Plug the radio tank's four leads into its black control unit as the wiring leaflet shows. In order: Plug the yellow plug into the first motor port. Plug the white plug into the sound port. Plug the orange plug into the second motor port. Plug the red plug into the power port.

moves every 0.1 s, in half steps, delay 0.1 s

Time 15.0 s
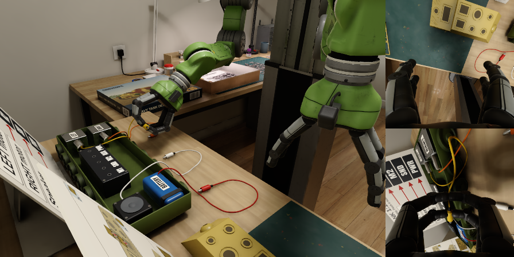C527 R463577404436559451559579518000t518493630i518505630m482510628r482489629e535540505 L550559331500600500421500562126t518574647i518426647m482426647r482574647e579520399

R484478458515456558500
R484478458517458558500
R486478456517460560500
R488480455517462560500
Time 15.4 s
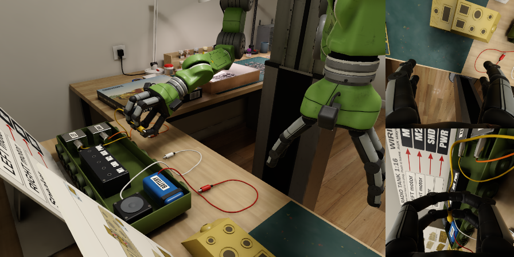C527 R460572394433537436510590541000t518494630i518504630m482510628r482489629e534542504 L550559331500600500421500562126t518574647i518426647m482426647r482574647e579520399

R490482455517464560500
R490484455515466560500
R492486455515468560500
R494486454515468560500
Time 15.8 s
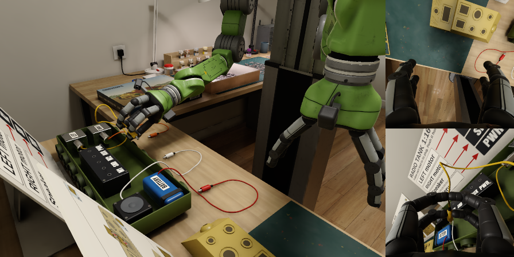C527 R458567383440517422459577549000t518494630i518504630m482510628r482489629e533544499 L550559331500600500421500562126t518574647i518426647m482426647r482574647e579520399

R493488452515468560500
R495494452515470560500
R497496452515470560500
R498500454515470560500
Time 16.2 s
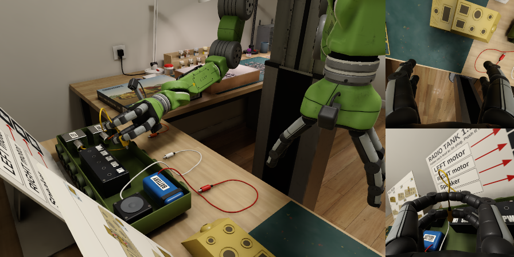C527 R457565372455502411420543542000t518494630i518504630m482510628r482489629e528547491 L550559331500600500421500562126t518574647i518426647m482426647r482574647e579520399

R496506454514470556500
R495510452513472547500
R494516454510478533500
R495520462507486517500
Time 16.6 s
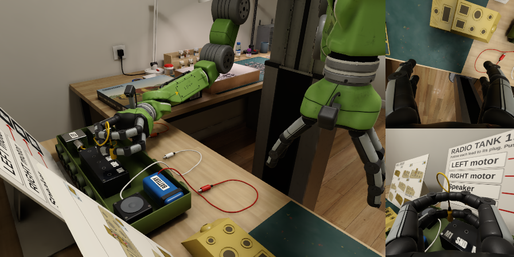C527 R456567361475497403403504525000t518494630i518504630m482510628r482489629e520549481 L550559331500600500421500562126t518574647i518426647m482426647r482574647e579520399

R495518474507494503500
R498510488
hold
hold
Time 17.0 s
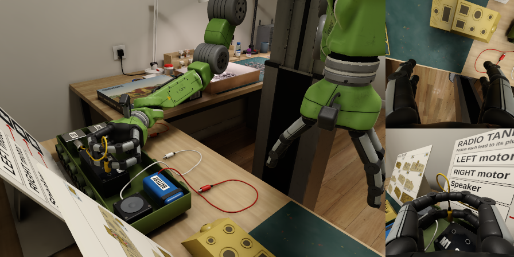C527 R455570356479500402402499521000t518494630i518504630m482510628r482489629e515547475 L550559331500600500421500562126t518574647i518426647m482426647r482574647e579520399

L501498504
R500498502
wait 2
R497498509499500496500
R495498517499500494500
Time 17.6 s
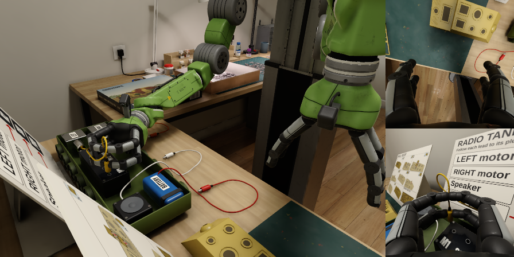C527 R455570356479500402402500521000t518494630i518504630m482510628r482489629e515547475 L550559331500600500421500562126t518574647i518426647m482426647r482574647e579520399

R493498518
R496498513500500498500
R499498506500500498500
hold
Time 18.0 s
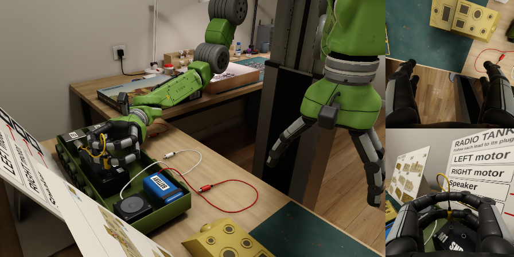C527 R454570358479501402402503521000t518494630i518504630m482510628r482489629e515548476 L550559331500600500421500562126t518574647i518426647m482426647r482574647e579520399

R500498502
hold
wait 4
R500502502
R500506502
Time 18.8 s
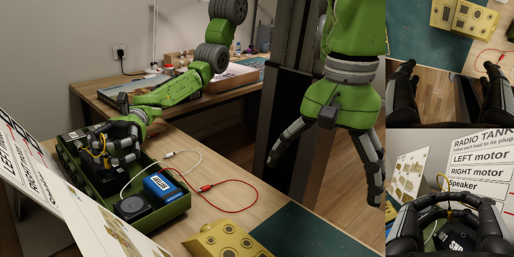C527 R454570359479501402402503521000t518494630i518504630m482510628r482489629e515548476 L550559331500600500421500562126t518574647i518426647m482426647r482574647e579520399

R500508502
R500508502
R500510502
R501512504
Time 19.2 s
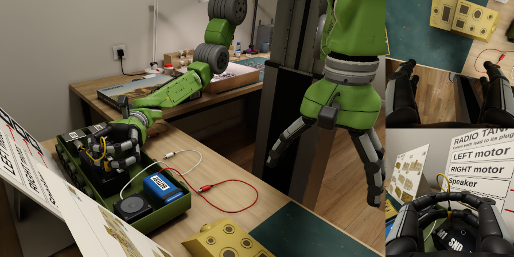C527 R453572359479501402402503521000t518494630i518504630m482510628r482489629e515548476 L550559331500600500421500562126t518574647i518426647m482426647r482574647e579520399

R501516504
R503522504
R503526506
R503530508
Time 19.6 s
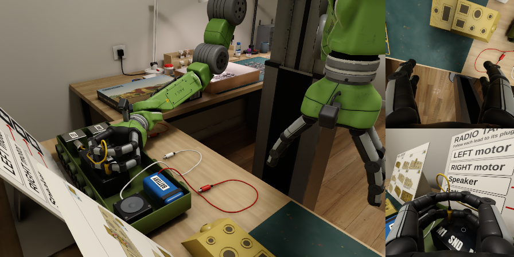C527 R454574359479500402402503521000t518494630i518504630m482510628r482489629e514548475 L550559332500600500421500562126t518574647i518426647m482426647r482574647e579520399

R503530508
hold
Rt500521483
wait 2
R501514504m500471477
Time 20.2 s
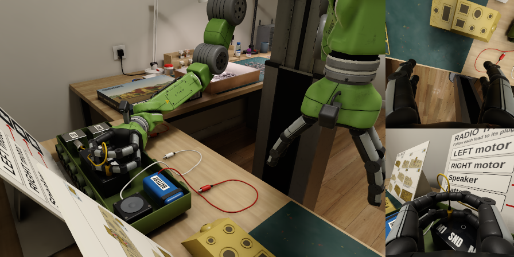C527 R454575359479500402402502521000t518494630i518505630m482510628r482489629e514548474 L550559332500600500421500562126t518574647i518426647m482426647r482574647e579520399

R501506504r500529477
R500502502
R500498502
R500496502
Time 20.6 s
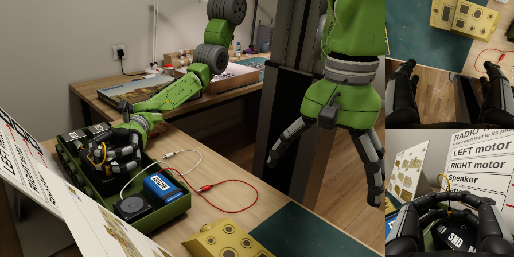C527 R454575359479501402402503521000t518494630i518505630m482510628r482489629e514548475 L550559331500600500421500562126t518574647i518426647m482426647r482574647e579520399

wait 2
Rt500518485i500473476m500474480r500527480
Rt500506493i500488489m500486491r500514491
Rt500492501i500507499m500503500r500497500
Rt500487501i500515501m500509502r500491502
Rt500486502i500517502m500511502r500490502
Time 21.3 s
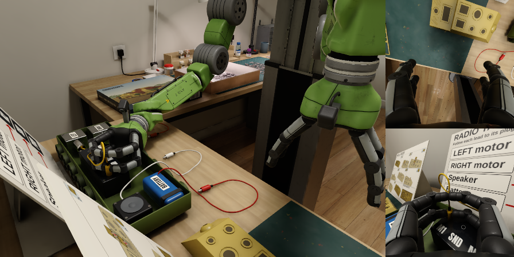C527 R454575359479501402402503521000t518492629i518505629m482511629r482488629e514548475 L550559331500600500421500562126t518574647i518426647m482426647r482574647e579520399

Rt500492501i500512502r500491502
Rt500498500i500504501m500503501r500497501
R503500504i500500499
Ri500499500m500499500r500501500
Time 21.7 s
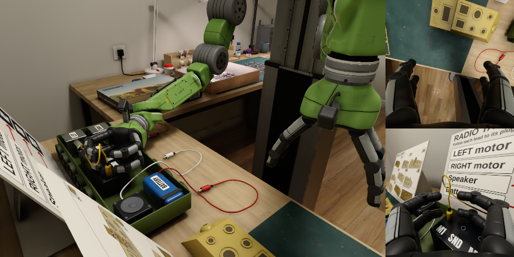C527 R453575359479501402402503521026t518479631i518521631m482521631r482479631e514548475 L550559331500600500421500562126t518574647i518426647m482426647r482574647e579520399

hold
hold
R505492517496502501500t500497500i500503500m500503500r500498500
R509484537494504503500t500492500i500509500m500508500r500492500
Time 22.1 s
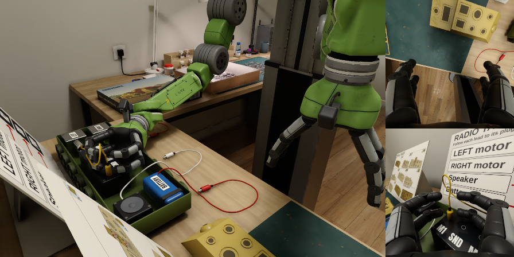C527 R454575359479500402402503521024t518480631i518520631m482520631r482479631e514548475 L550559331500600500421500562126t518574647i518426647m482426647r482574647e579520399

R517476560495506505500t500487502i500514502m500514502r500487502
R524468575494506509500t500486507i500517510m500517510r500483510
R533468581495500517500t500484515i500513513m500513513r500487513
R537466581499494527500i500511512m500511512r500488512
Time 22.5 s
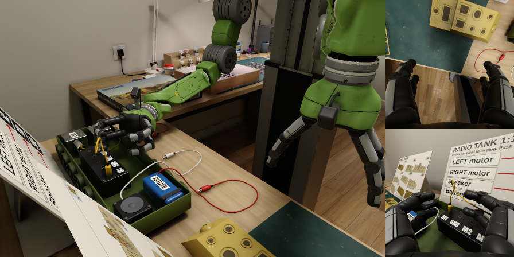C527 R458569373475496403403498525056t518465636i518536637m482536637r482464638e523550485 L550559331500600500421500562126t518574647i518426647m482426647r482574647e579520399

R537472569507486537500
R536480554513478548500m500503503
R536488542518472554500
R535494534522470555500
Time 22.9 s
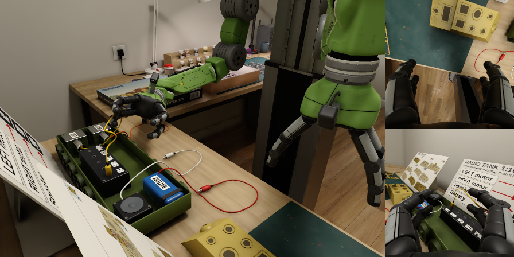C527 R466564386488497401406468512072t518456647i518544646m482544646r482455647e532550495 L550559331500600500421500562126t518574647i518426647m482426647r482574647e579520399

R532500529526468556500
R531502525531464557500
R529506523535462557500
R526508520537460556500
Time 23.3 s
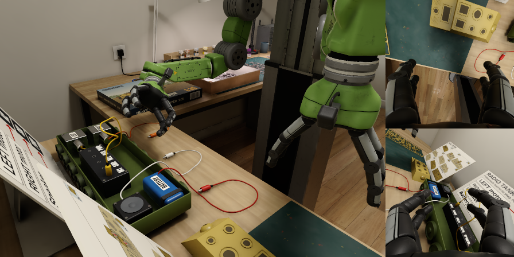C527 R473565392510518402428433481072t518456646i518544646m482544647r482455647e533549494 L550559331500600500421500562126t518574647i518426647m482426647r482574647e579520399

R526512518539456558500
R524514518541456558500
R521516516543454557500
R519520515545452555500
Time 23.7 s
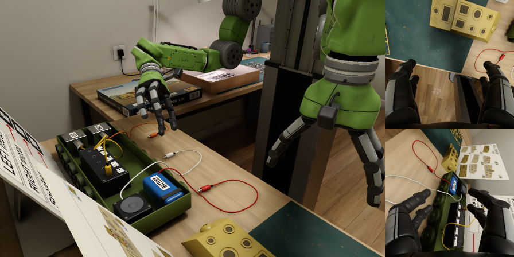C527 R479569396523552418473422443072t518456646i518544646m482544647r482455647e528547491 L550559331500600500421500562126t518574647i518426647m482426647r482574647e579520399

R517522515547452555500
R515524514550452552500
R510526512551452548500
R508528511553452543500
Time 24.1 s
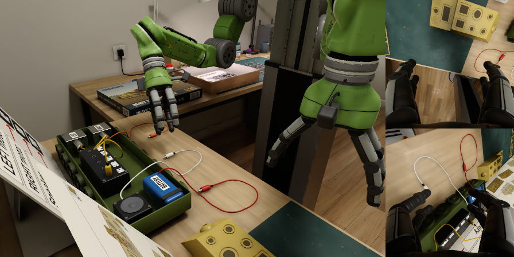C527 R482575400519585451526448419072t518456646i518544647m482544647r482455647e522545485 L550559331500600500421500562126t518574647i518426647m482426647r482574647e579520399

R506530509554456539500
R503530508550462531500
R503524506538472521500
R503516506526482511500
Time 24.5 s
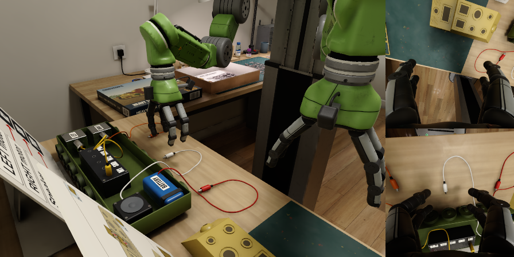C527 R482582403504600491560491421072t518456646i518544647m482544647r482455647e518542474 L550559331500600500421500562126t518574647i518426647m482426647r482574647e579520399

R501508504513492506500
hold
R501500504500500500500
hold
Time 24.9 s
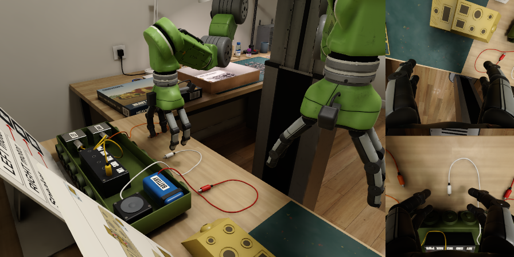C527 R482584403500600500565500424072t518456646i518544647m482544647r482455647e517541470 L550559331500600500421500562126t518574647i518426647m482426647r482574647e579520399

hold
R502498502
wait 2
R503502504t500498500i500497496m500497497r500503497
R505506507t500504495i500492489m500492489r500508490
R508512509t500508490i500488485m500488484r500512484
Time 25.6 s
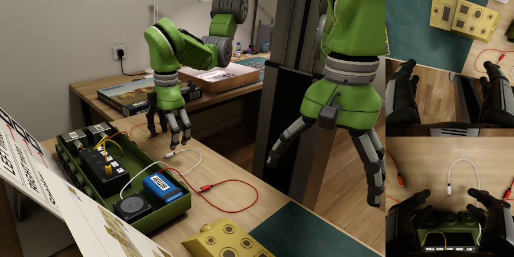C527 R483584404500600500565500424070t518455646i518541644m482542645r482458645e517541470 L550559331500600500421500562126t518574647i518426647m482426647r482574647e579520399

R508514509t500512486i500489488m500489488r500511487
R508516509t500511489i500490494m500490494r500510493
R508516509t500508494i500490498m500490498r500510498
R507516507i500495500m500494500r500505500
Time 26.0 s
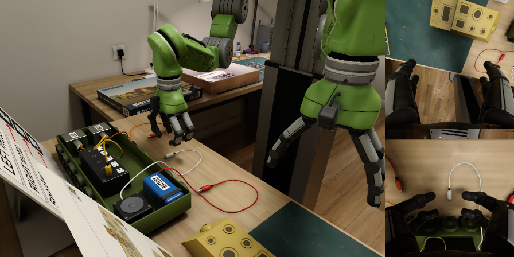C527 R485588405500600500565500424039t518471632i518526631m482526631r482473631e519542472 L550559331500600500421500562126t518574647i518426647m482426647r482574647e579520399

R505516507t500503499i500495500m500495500r500505500
R507516507t500506499i500496500m500496500r500504500
R507516507t500506500r500504500
R505518507
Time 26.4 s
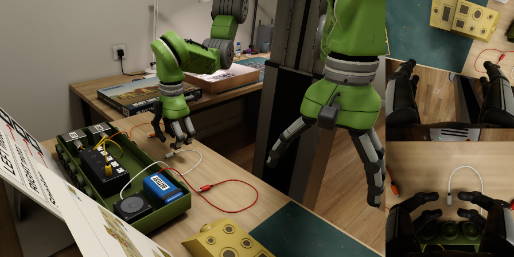C527 R486591406500600500565500424029t518476631i518521631m482521631r482478631e520543474 L550559331500600500421500562126t518574647i518426647m482426647r482574647e579520399

R505518507t500501500r500501500
R505516505t500502498i500494497m500494497r500506497
R505516505t500501500i500501500m500499500r500501500
R503518506t500502499i500497499m500497499r500503499
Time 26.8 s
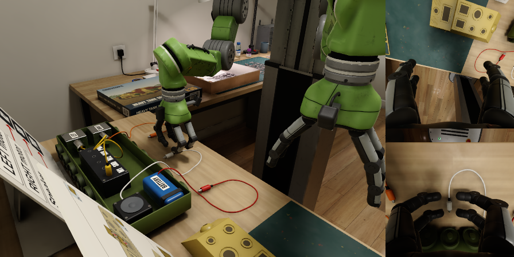C527 R487596407500600500565500424022t518479630i518517629m482517629r482483629e521545476 L550559331500600500421500562126t518574647i518426647m482426647r482574647e579520399

R503518506t500501501i500503501m500503501r500497501
R505518503i500502501
R503518504
R503516504
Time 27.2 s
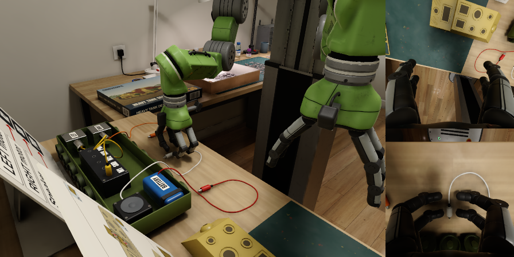C527 R487600408500600500565500424023t518480630i518519630m482519630r482481630e521546476 L550559331500600500421500562126t518574647i518426647m482426647r482574647e579520399

R503514504
R500510502
R500506502
Rm500500501
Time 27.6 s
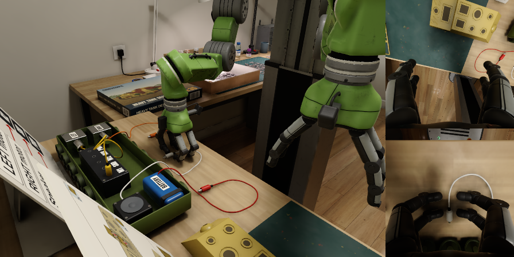C527 R487602408500600500565500424023t518480630i518519630m482520630r482480630e521546477 L550559331500600500421500562126t518574647i518426647m482426647r482574647e579520399

R500506502r500500501
hold
Ri500501501m500501501
Rt500502501i500498501m500498501r500502501
Rt500505501i500496501m500496501r500504501
Rr500505501
Ri500495500m500495500r500505500
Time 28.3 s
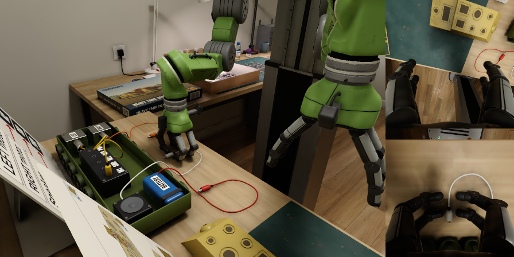C527 R487602408500600500565500424018t518484630i518517630m482517630r482482630e521546477 L550559331500600500421500562126t518574647i518426647m482426647r482574647e579520399

Rt500502500i500495500m500495500r500505500
Rt500502500m500495500r500505500
Rt500503501i500496501m500496501r500505501
Rt500503501i500496501m500501501r500499501
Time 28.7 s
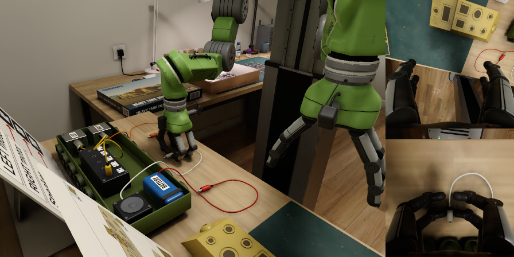C527 R487602408500600500565500424010t518487630i518512630m482513630r482487630e521546477 L550559331500600500421500562126t518574647i518426647m482426647r482574647e579520399

Rt500503500i500496500m500501500r500499500
R503508504t500504500i500495500
Rt500504500i500495500
hold
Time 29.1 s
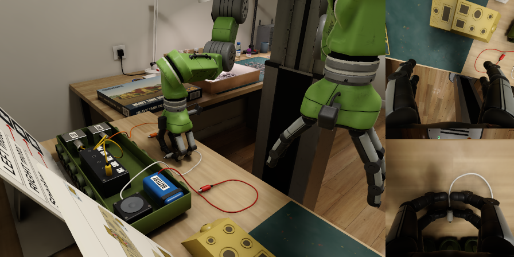C527 R487602408500600500565500424000t518491630i518507630m482513630r482487630e521546477 L550559331500600500421500562126t518574647i518426647m482426647r482574647e579520399

Rt500503501i500496501
Rt500503501i500496501
Rt500504500i500495500
Rt500501499i500497498m500497499r500503499
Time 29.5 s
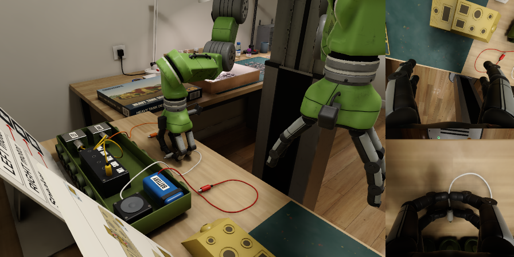C527 R487602407500600500565500424000t518492631i518506631m482514630r482486630e521546477 L550559331500600500421500562126t518574647i518426647m482426647r482574647e579520399

Rt500503497i500494496m500494497r500506497
Ri500493496m500493497r500507497
Rt500504498
hold
hold
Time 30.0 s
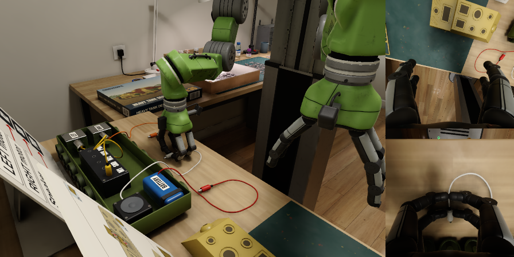C527 R487602407500600500565500424000t518492630i518506630m482512629r482488630e521546477 L550559331500600500421500562126t518574647i518426647m482426647r482574647e579520399

R503494506496500503500t500509495i500486492m500487493r500513493
R503478506489502504500t500516489i500477482m500478484r500523484
R498454498473510499500t500521483i500471473m500471476r500529476
R494440491457524489500i500471473r500529476
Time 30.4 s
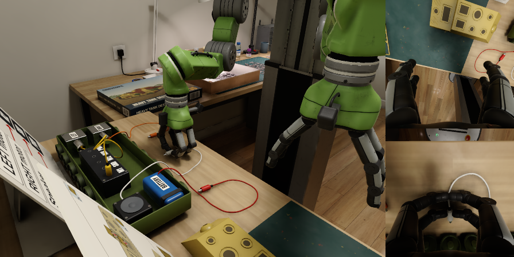C527 R488599407498600494564496423000t518493630i518504629m482511629r482489629e523546479 L550559331500600500421500562126t518574647i518426647m482426647r482574647e579520399

R489438484447538477500m500472478r500529477
R484440477443546468500
R476444470444550459500
R471450465445552453500t500520484
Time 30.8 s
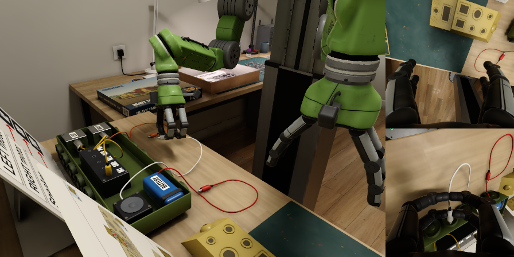C527 R485585402509589455534455418000t518494629i518505629m482510628r482490629e526547488 L550559331500600500421500562126t518574647i518426647m482426647r482574647e579520399

R467456463446550449500
R465460462448548447500
R463462462451546442500m500471478
R460466460452544438500
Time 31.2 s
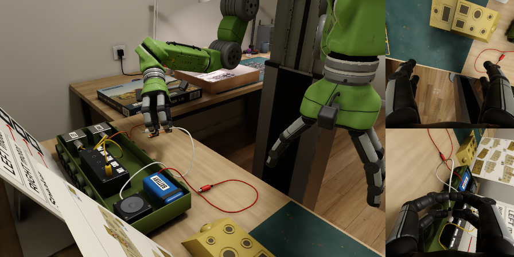C527 R477575392515558420481423440000t519494629i518505629m482510628r482490629e528547491 L550559331500600500421500562126t518574647i518426647m482426647r482574647e579520399

R456470459456542437500
R454474460458540435500
R452478458459540432500
R451486456463538430500
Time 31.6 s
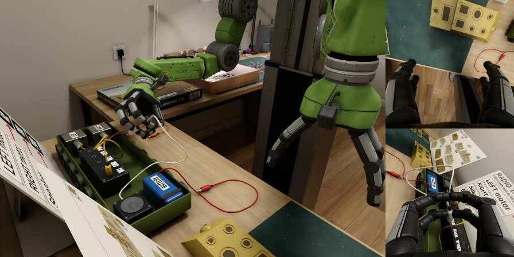C527 R467567383507523403430432479000t519494629i518505630m482510628r482489629e525549489 L550559331500600500421500562126t518574647i518426647m482426647r482574647e579520399

R451494454464536427500
R451500452468534426500
R454512449476530433500i500470473
R462520450484522446500
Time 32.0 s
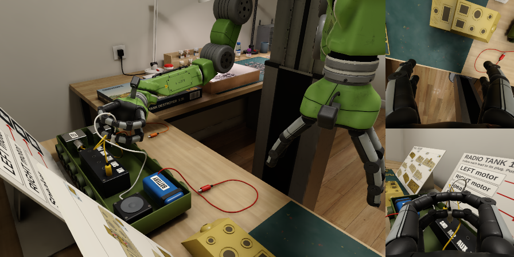C527 R454565372486500401403479514000t519494629i518505630m482510628r482489629e521549485 L550559331500600500421500562126t518574647i518426647m482426647r482574647e579520399

R476524460494512469500
R491522471502502487500
R499512484
hold
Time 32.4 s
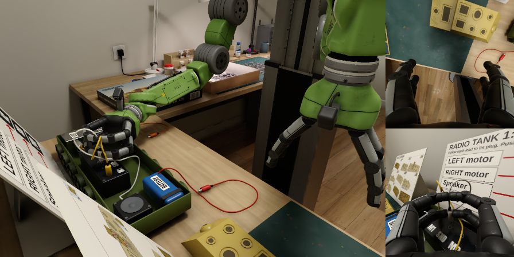C527 R449570364479499402402500521000t519494630i518505630m482510628r482489629e515548478 L550559331500600500421500562126t518574647i518426647m482426647r482574647e579520399

R502500502502500500500
R502498502
hold
hold
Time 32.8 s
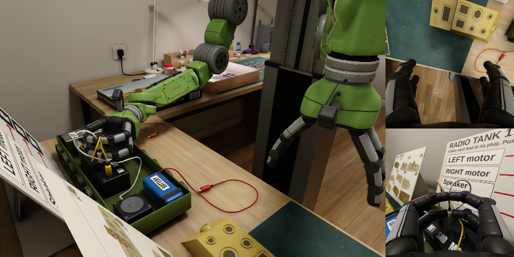C527 R449570364479500402402500521000t519494630i518505630m482510628r482489629e515548478 L550559331500600500421500562126t518574647i518426647m482426647r482574647e579520399

hold
R503502504
R503506506
R503508506
R502508502
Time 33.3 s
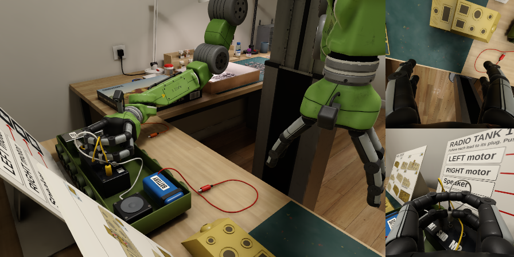C527 R449571364479501402402500521000t519494630i518505630m482510628r482489629e515548478 L550559331500600500421500562126t518574647i518426647m482426647r482574647e579520399

R500510502
R500510502
R502514502
R503522504
